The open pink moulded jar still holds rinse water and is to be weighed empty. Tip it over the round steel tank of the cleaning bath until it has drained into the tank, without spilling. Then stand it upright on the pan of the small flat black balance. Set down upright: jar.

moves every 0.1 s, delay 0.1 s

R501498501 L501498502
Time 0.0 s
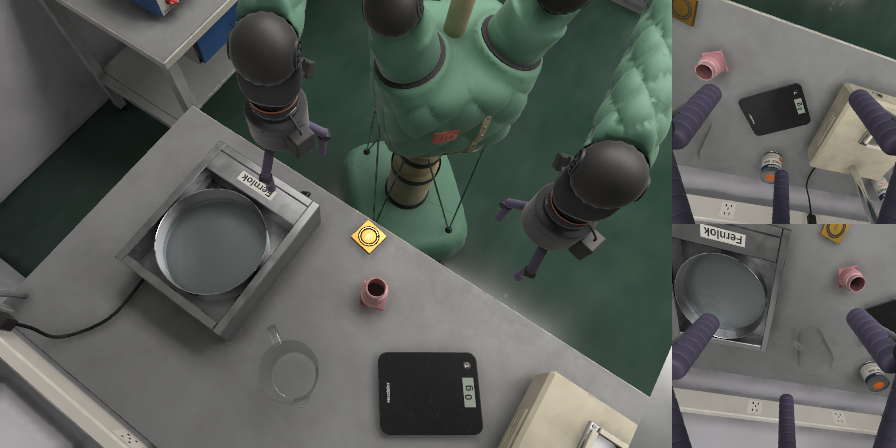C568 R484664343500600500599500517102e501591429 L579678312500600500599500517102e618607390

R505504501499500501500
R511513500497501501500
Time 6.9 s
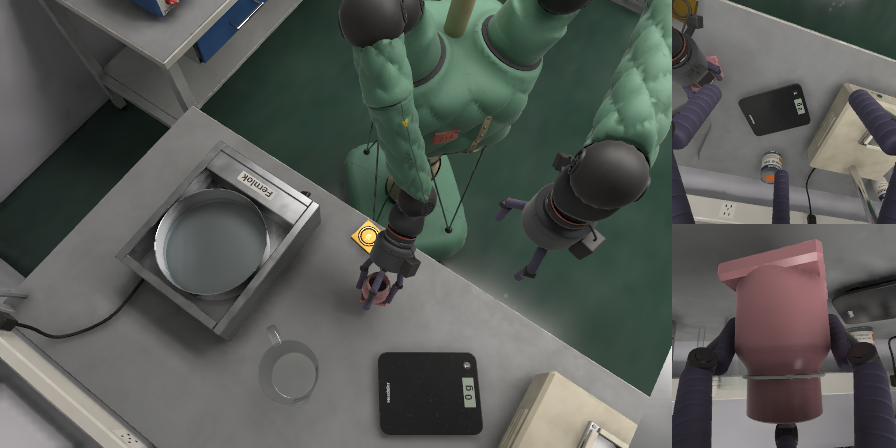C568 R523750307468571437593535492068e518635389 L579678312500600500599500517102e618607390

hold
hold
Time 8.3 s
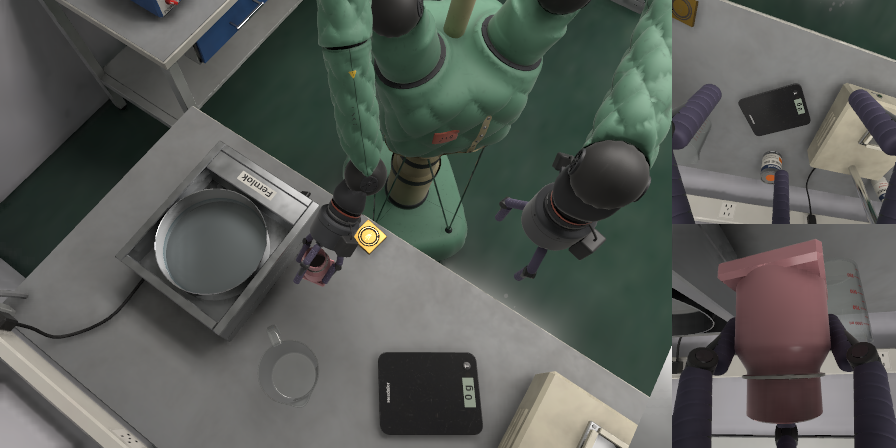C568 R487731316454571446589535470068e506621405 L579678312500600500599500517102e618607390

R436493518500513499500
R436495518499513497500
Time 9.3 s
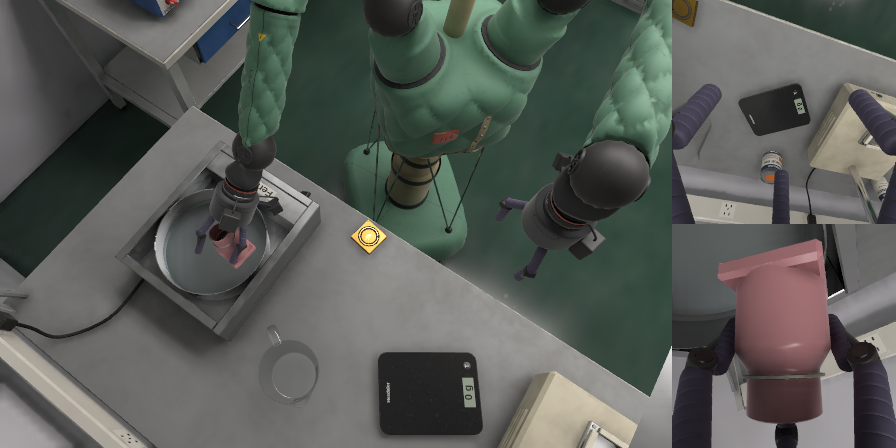C568 R444727327462578450580501440068e494617413 L579678312500600500599500517102e618607390

R505498499488500480500
R506500499488500480500e493510502
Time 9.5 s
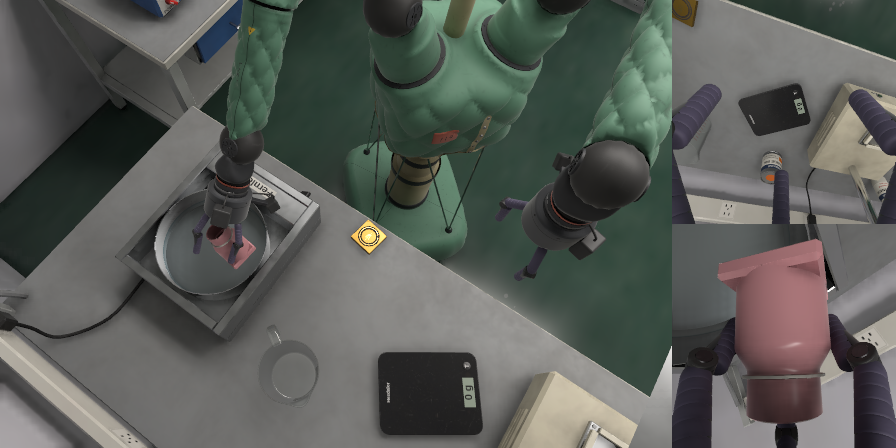C568 R444727327471578445579487440068e493617414 L579678312500600500599500517102e618607390

R505500499488500481500e491511500
R505500499489499482500e490511499
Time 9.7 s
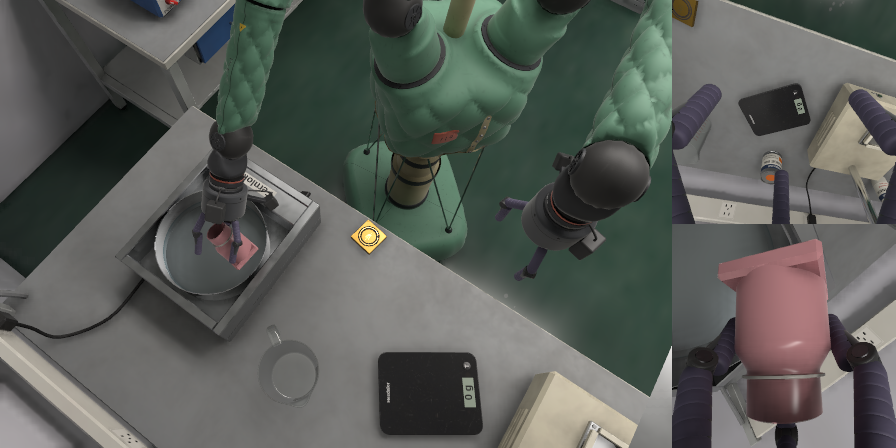C568 R444727327480577439577473442068e492618415 L579678312500600500599500517102e618607390

R504500500489500483500
R503501500490500484500
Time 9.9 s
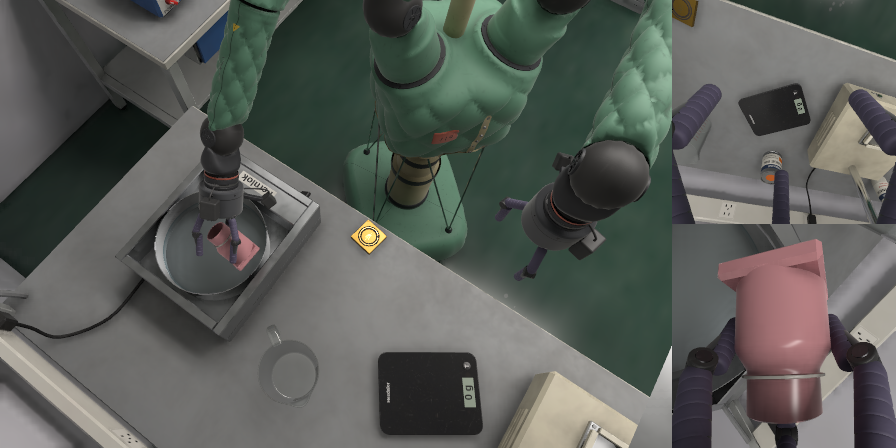C568 R445727326489574433573461444068e490620415 L579678312500600500599500517102e618607390

R502501500491500485500
R502502500491500485500
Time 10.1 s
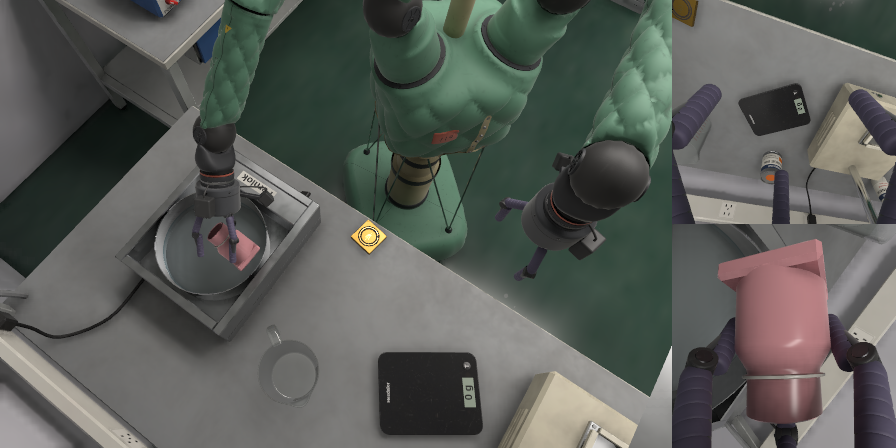C568 R446728326496570429568450447068e488622415 L579678312500600500599500517102e618607390

R502502500491500485500
R502502501491500485500
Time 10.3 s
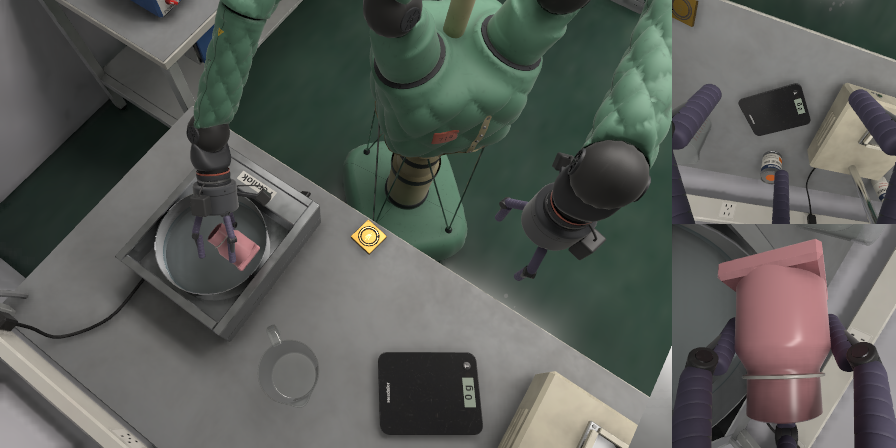C568 R446729326503566425564441450068e486623414 L579678312500600500599500517102e618607390

R502501501491500485500
R501501501491500485500
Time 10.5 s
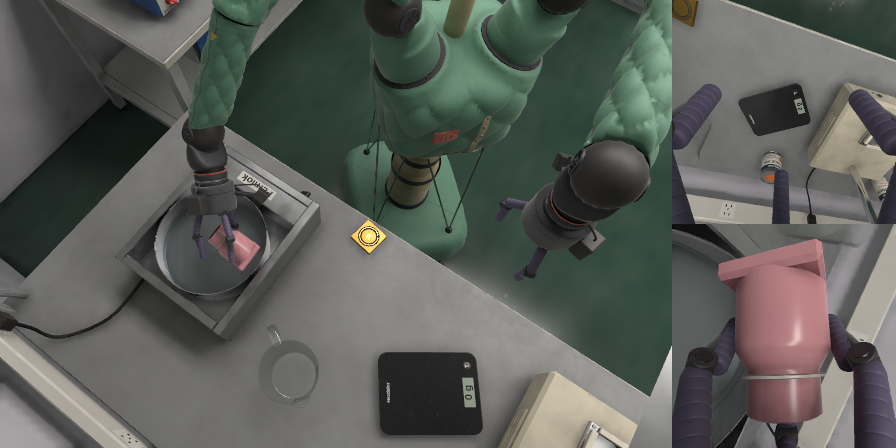C568 R446729326509562422557433454068e483626413 L579678312500600500599500517102e618607390

R501501501491500485500
R501501501490500486500
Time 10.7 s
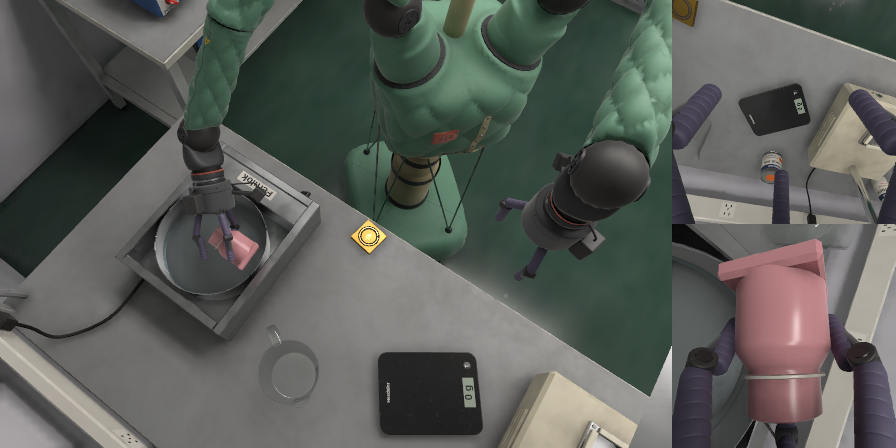C568 R446730326514556418551425457068e480628413 L579678312500600500599500517102e618607390

R501500502490500486500
R500499502490500485500
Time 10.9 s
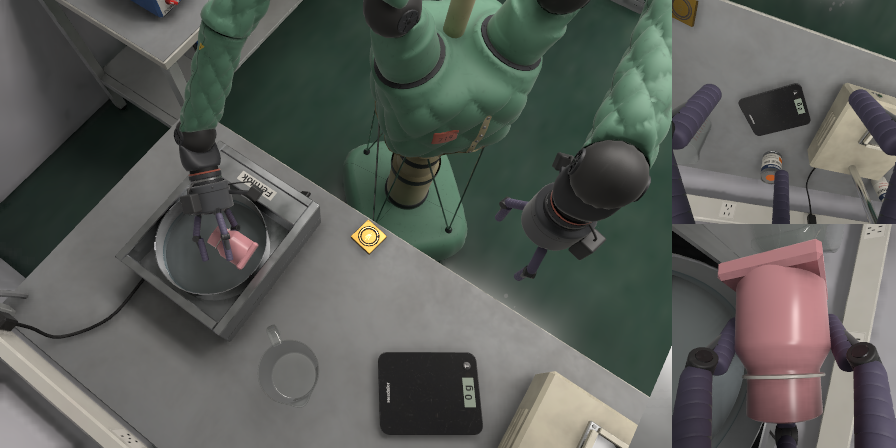C568 R446731325519550415544419462068e478632412 L579678312500600500599500517102e618607390

R500498502491500485500
R500497502491500485500
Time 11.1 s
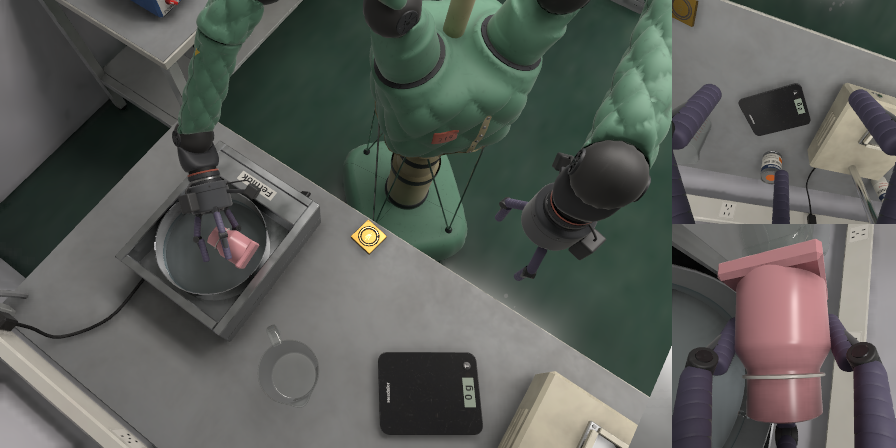C568 R446731326523543413536413467068e475635411 L579678312500600500599500517102e618607390

R500496502491500485500
R499494502491500485500
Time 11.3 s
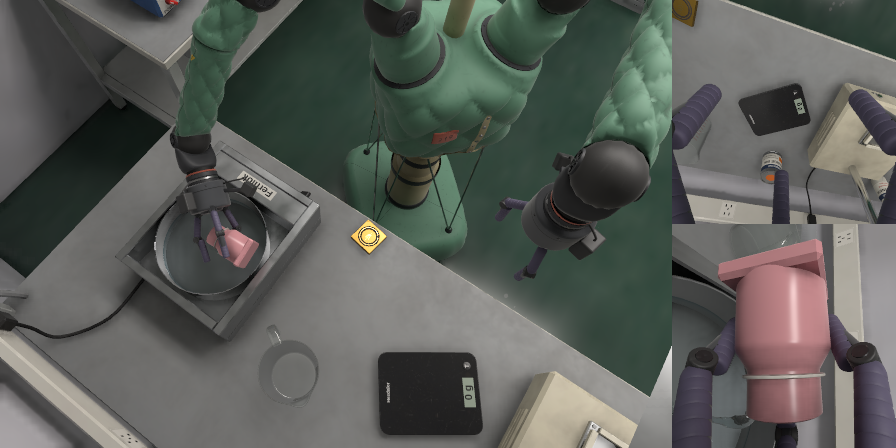C568 R446731326527536411528408472068e472638411 L579678312500600500599500517102e618607390

R499493502490500485500
R498492503490500484500
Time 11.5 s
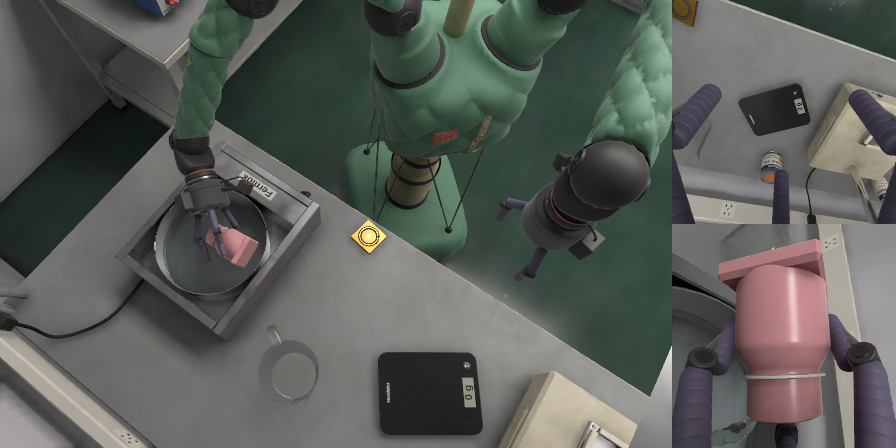C568 R446730326530528409519405477068e470642410 L579678312500600500599500517102e618607390

R498490503489500482500
R497488503489500482500e489525497
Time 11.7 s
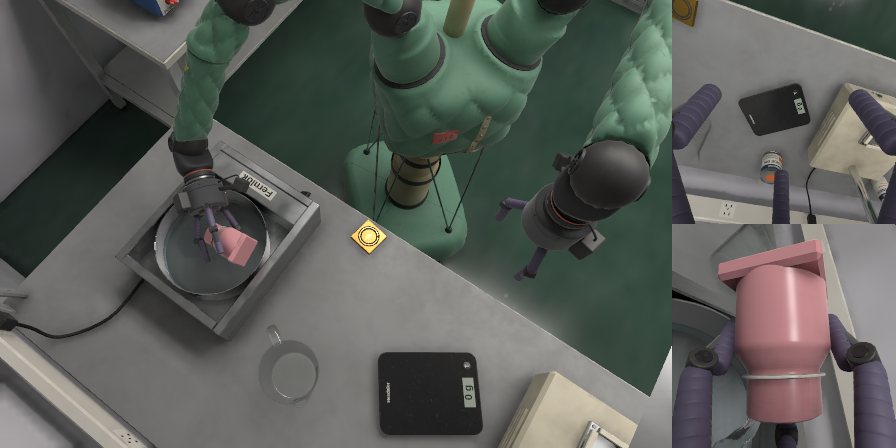C568 R445729326532519407510402483068e468645410 L579678312500600500599500517102e618607390

R498487503489500483500e493522498
R498487504491500485500
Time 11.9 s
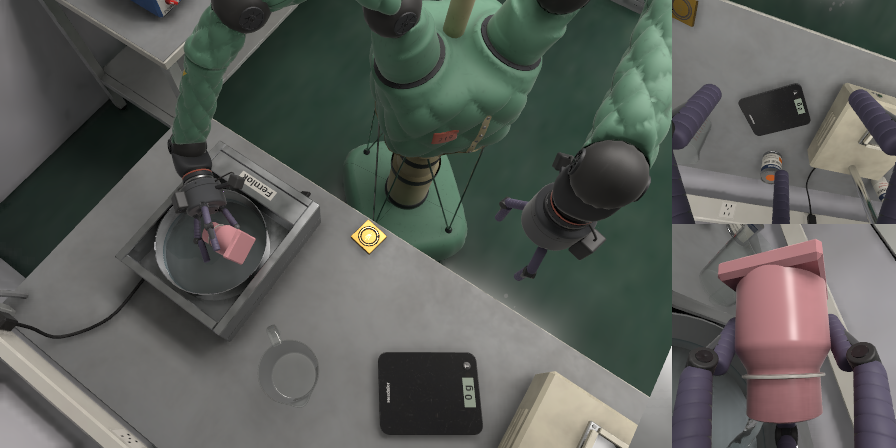C568 R445727326534509406499401490068e466649410 L579678312500600500599500517102e618608390

R499488503493500488500
R499491502495500492500
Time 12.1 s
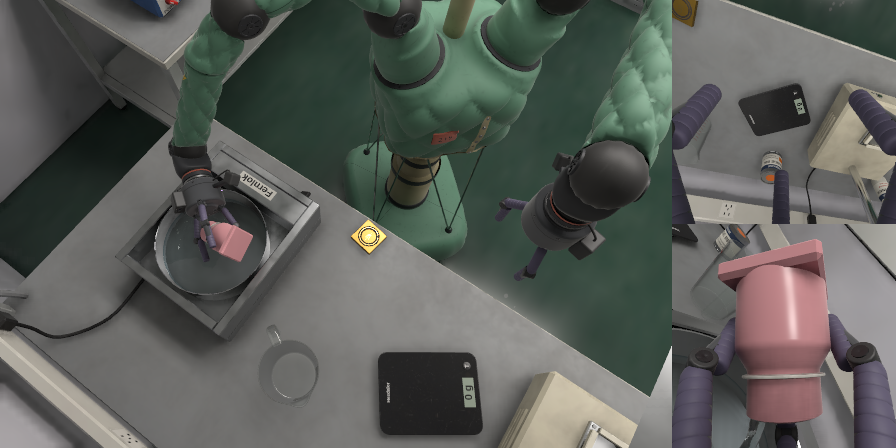C568 R444726327534500406489401495067e465652410 L579678312500600500599500517102e618608390

R500495502
hold
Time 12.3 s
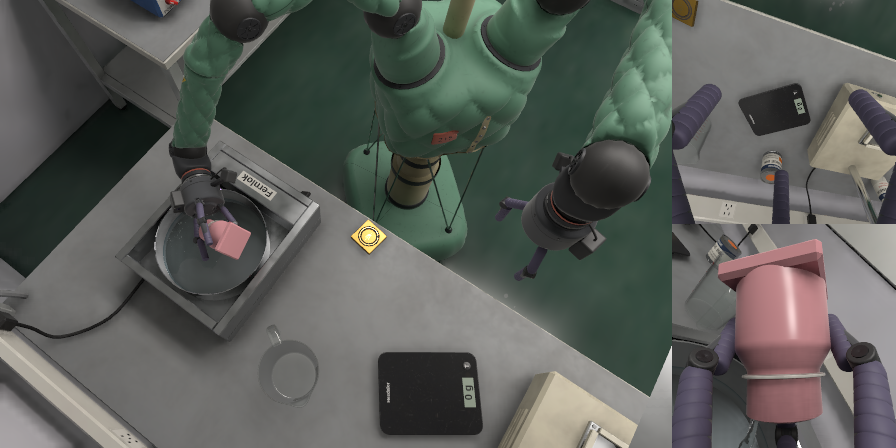C568 R444724327534495406483401499067e464653409 L579678312500600500599500517102e618608390

hold
R501498501499500500500
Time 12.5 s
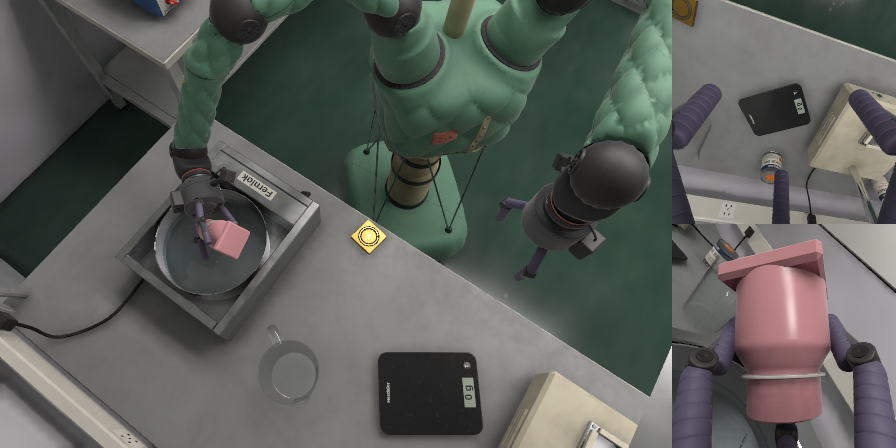C568 R444724327534494406482402500067e464654409 L579678312500600500599500517102e618608390

hold
hold
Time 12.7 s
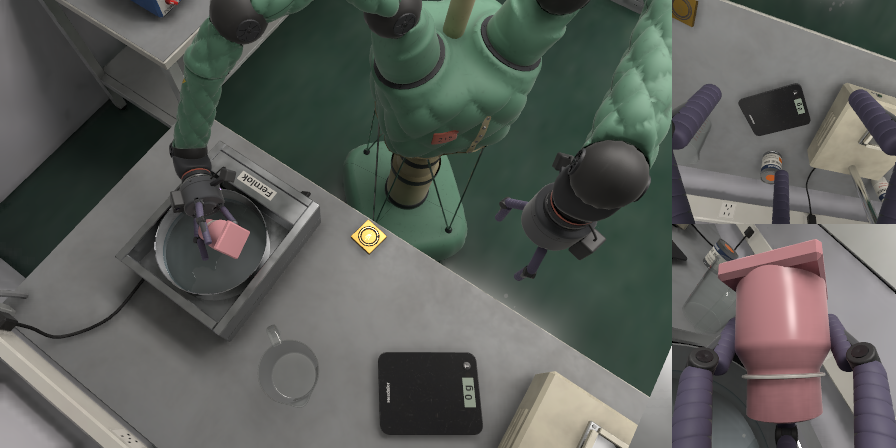C568 R444724327534494406482402500067e464654409 L579678312500600500599500517102e618608390

hold
hold
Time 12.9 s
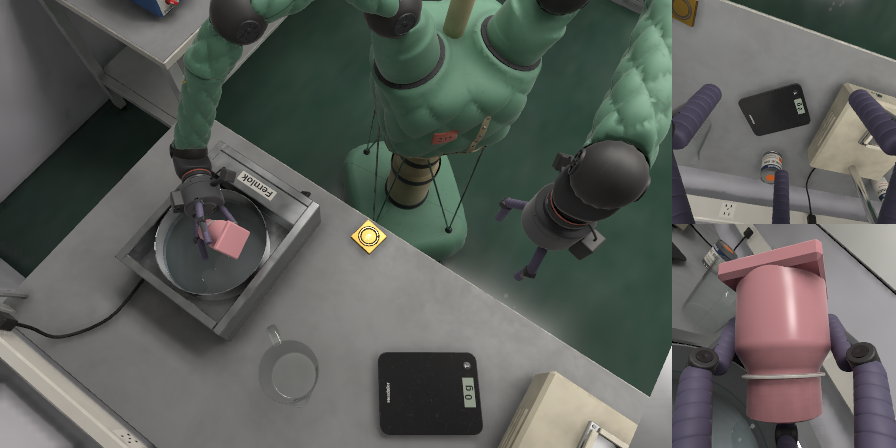C568 R444724327534493406482402501067e464654409 L579678312500600500599500517102e618608390

hold
hold
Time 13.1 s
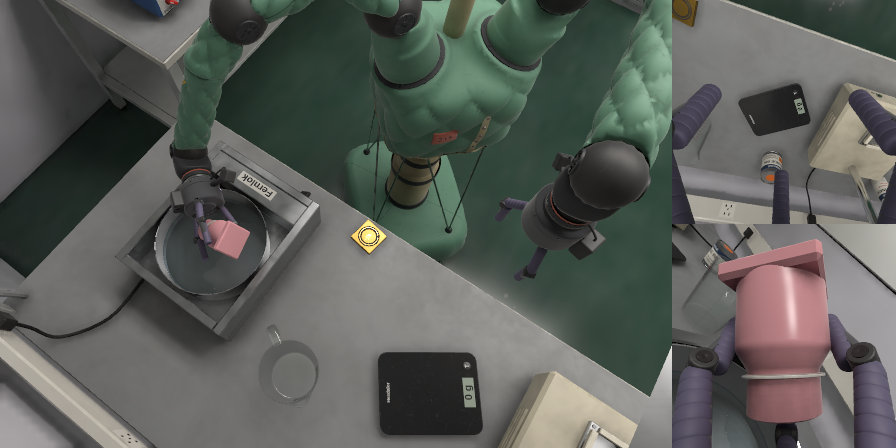C568 R444724327534493406482402501067e464654409 L579678312500600500599500517102e618608390

hold
hold
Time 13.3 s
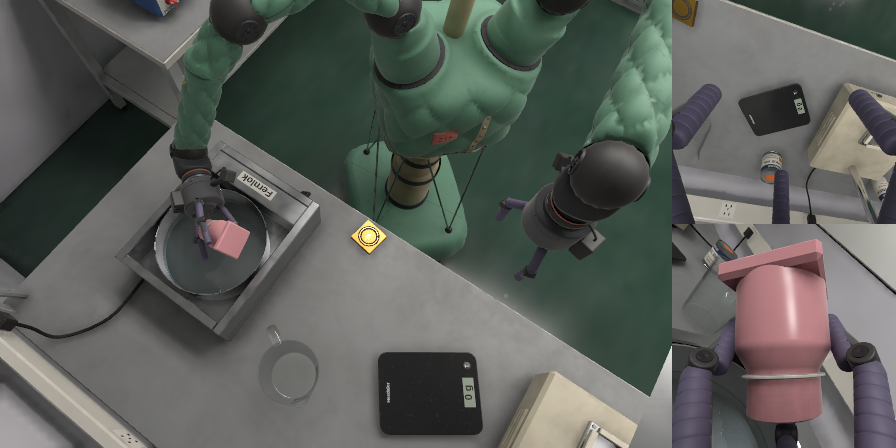C568 R444724327534493406482402501067e464654409 L579678312500600500599500517102e618608390

hold
hold
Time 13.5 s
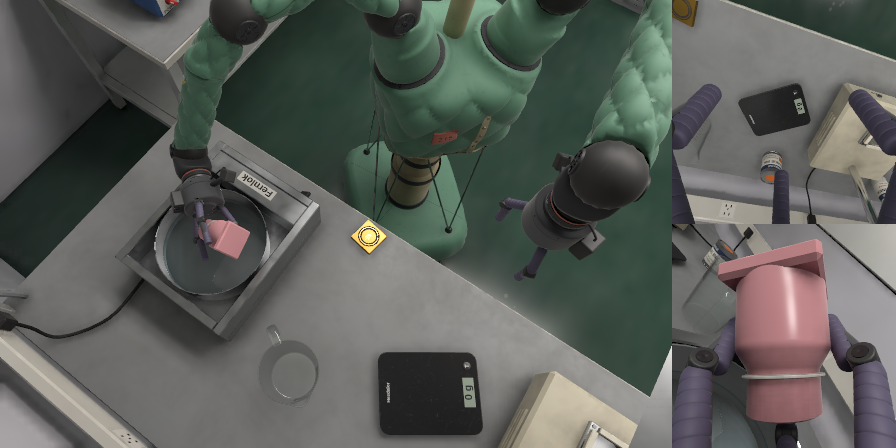C568 R444724327534493406482402501067e464654409 L579678312500600500599500517102e618608390

R501499501501499501500
R502500501502498503500
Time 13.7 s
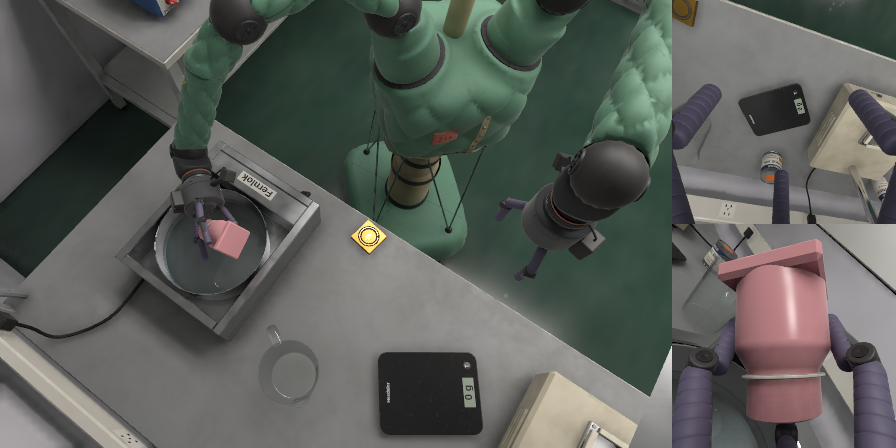C568 R444724327534493406482402501067e464654409 L579678312500600500599500517102e618608390

R504503501504496507500
R505506501505495510500
